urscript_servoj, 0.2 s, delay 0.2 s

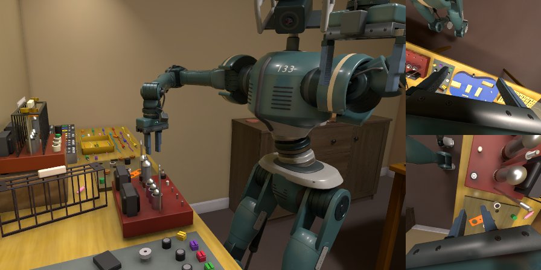R joints 87 74 -96 124 -95 83 -56, 360 -308 122, 0 1 -100, 96 27 0, 33. L joints 23 126 11 122 -41 99 -148, 252 332 408, 0 0 -100, 0 100 0, 110. Torso joints 413. Base. Camera 767 612 437, -54 -80 -25, -83 56 2
servoj([1.5193, 1.3002, -1.6696, 2.1587, -1.6597, 1.4528, -0.9759]) # right
rq_move(178) # right
servoj([0.3988, 2.2032, 0.1974, 2.1254, -0.7225, 1.7297, -2.5811]) # left
rq_move(0) # left
set_torso([0.413])
set_base([0.000, 0.000, 0.0000])

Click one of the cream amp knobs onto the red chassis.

servoj([1.4376, 1.3481, -1.6878, 1.8770, -1.6760, 1.3485, -1.4612]) # right
servoj([0.3970, 2.2044, 0.1984, 2.1233, -0.7222, 1.7306, -2.5823]) # left
set_base([0.000, 0.000, -0.0004])
